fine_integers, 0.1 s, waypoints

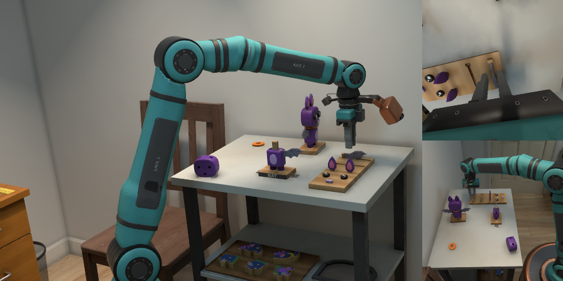R 543 -566 67, 0 0 -100, 97 -22 0, 20. Camera -1239 -808 642, 89 36 -28, 35 -93 -10
54338,-56596,6689,24557,19550,32,2029

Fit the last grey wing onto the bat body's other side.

54272,-56441,6034,24551,19530,152,2029
